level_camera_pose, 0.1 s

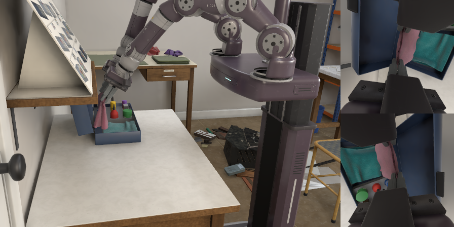R -264 394 1322, -46 83 -32, -82 -54 -19, 6. L -241 395 1227, -55 83 8, 83 53 20, 6. Base. Camera 574, 1 35 94, 100 -3 0
R434599581454583468418446481006 L440599557445583508583553520006 B500500500

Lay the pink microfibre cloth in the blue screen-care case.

R433599580453582468418446481005 L439599556445583507582553520005
